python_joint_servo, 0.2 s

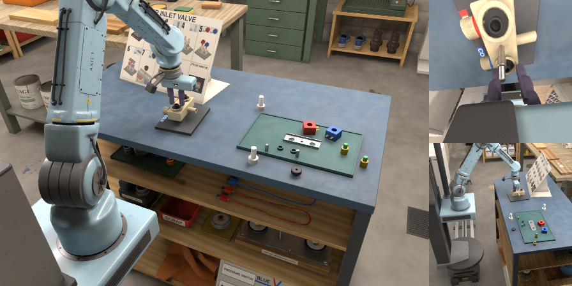R joints -16 29 -16 109 -3 51 -23, 531 34 91, -1 0 -100, 7 -100 0, 25. Torso joints 462. Base. Camera -338 -541 675, 72 36 -59, 42 -90 -3
arm.servo_j([-0.281, 0.504, -0.276, 1.901, -0.051, 0.898, -0.400])
arm.gripper.move(0.025)
torso.move(0.462)
base.move(0.000, 0.000, 0.000)

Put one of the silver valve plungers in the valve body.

arm.servo_j([-0.235, 0.475, -0.280, 1.897, -0.077, 0.936, -0.458])
arm.gripper.move(0.019)
